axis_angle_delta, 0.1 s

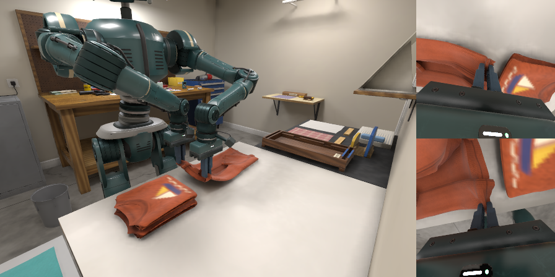R 258 61 81, 0 0 -100, 7 -100 0, 7. L 396 77 80, 0 1 -100, 9 -100 -1, 8. Base. Camera 850 -313 430, -71 61 -35, 65 76 1

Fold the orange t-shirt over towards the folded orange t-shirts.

right position: 0.6 -0.5 1.6; rotation: -0.97 0.13 0.19 0.4; gripper: 0.7
left position: 0.5 -0.6 1.6; rotation: -0.88 0.13 0.46 0.1; gripper: 0.6
base: 0.0 0.0 0.0
